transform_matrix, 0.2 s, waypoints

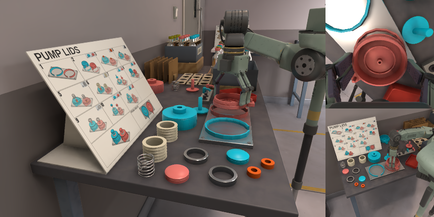R 511 34 63, 0 0 -100, 64 -77 0, 102. Base. Camera 712 797 315, 4 -94 -35, -100 -3 -2
matrix: 0.768 0.641 -0.003 0.511 0.641 -0.768 0.000 0.034 -0.003 -0.002 -1.000 0.063; gripper: 0.102
base: 0.000 0.000 0.000

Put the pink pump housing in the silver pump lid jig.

matrix: 0.779 0.627 -0.004 0.511 0.627 -0.779 0.000 0.035 -0.003 -0.002 -1.000 0.049; gripper: 0.099
